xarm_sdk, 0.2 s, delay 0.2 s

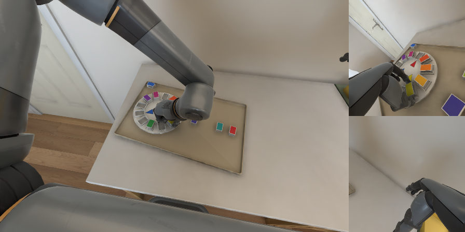R 518 -418 1026, 0 0 -100, 100 0 0, 96, tips 17 -13 122, 29 106 123, 6 107 125, -18 107 121. L 418 81 811, 1 -1 -100, -47 -88 0, 17, tips 17 -22 124, 25 -69 125, 6 -44 67, -13 -41 60. Camera 121 12 1276, 57 10 -82, 17 -99 0
right.set_servo_cartesian([518.3, -418.3, 1025.5, -180.0, 0.0, 89.9])
right.set_gripper_position(850)
right.move_thumb(16.9, -12.7, 121.9)
right.move_index(29.1, 106.0, 123.5)
right.move_middle(5.6, 107.0, 124.6)
right.move_ring(-18.0, 106.8, 121.1)
left.set_servo_cartesian([418.2, 80.6, 811.2, 179.9, -0.5, -28.0])
left.set_gripper_position(154)
left.move_thumb(16.5, -22.5, 123.7)
left.move_index(25.5, -68.8, 125.3)
left.move_middle(5.6, -43.9, 66.8)
left.move_ring(-13.3, -41.3, 59.9)

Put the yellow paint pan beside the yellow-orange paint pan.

right.set_servo_cartesian([518.5, -418.2, 1025.4, -179.9, 0.0, 89.9])
left.set_servo_cartesian([417.8, 80.4, 810.3, 179.9, -0.4, -28.1])
left.set_gripper_position(193)
left.move_thumb(16.5, -20.0, 123.7)
left.move_index(25.6, -72.7, 125.3)
left.move_middle(5.6, -43.9, 66.7)
left.move_ring(-13.2, -41.4, 59.8)
